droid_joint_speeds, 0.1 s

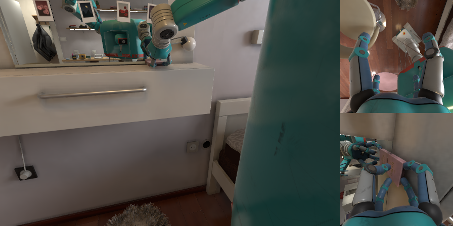R joints 65 94 -82 100 -146 60 133, 516 -651 198, 56 -64 -53, 14 70 -70, 35, tips 0 -25 123, 29 0 124, 0 23 123, -25 0 123. L joints 117 25 -63 82 -64 104 -2, 352 -29 395, 0 0 -100, 0 -100 0, 126, tips 0 73 123, 73 0 123, 0 -73 123, -73 0 123. Torso joints 469. Camera 122 -78 264, 46 -79 -40, -86 -51 0

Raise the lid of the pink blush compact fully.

[0.05, -0.04, -0.04, 0.00, -0.02, 0.12, -0.36, 0.69, 0.000, 0.000, 0.000, 0.000, 0.000, 0.000, 0.000, 0.000, 0.000, 0.000, 0.000, 0.000, 0.00, -0.01, 0.00, -0.01, 0.00, 0.00, 0.00, 0.00, 0.000, 0.000, 0.000, 0.000, 0.000, 0.000, 0.000, 0.000, 0.000, 0.000, 0.000, 0.000, 0.000]
